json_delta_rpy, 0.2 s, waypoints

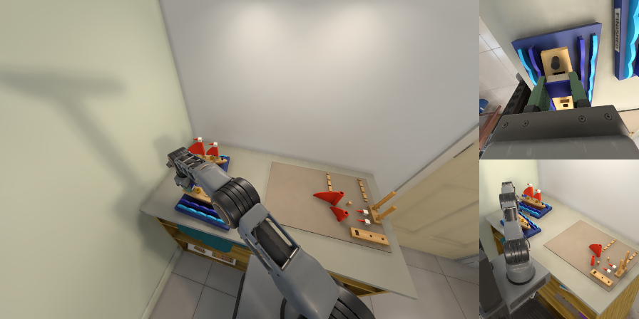R 381 537 922, 0 0 -100, 100 -7 0, 35. Base. Camera 18 189 1555, 67 19 -71, 27 -96 0

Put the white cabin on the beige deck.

{"arm": {"position": {"x": 1.0, "y": 0.5, "z": -6.2}, "grip": 0.00}}
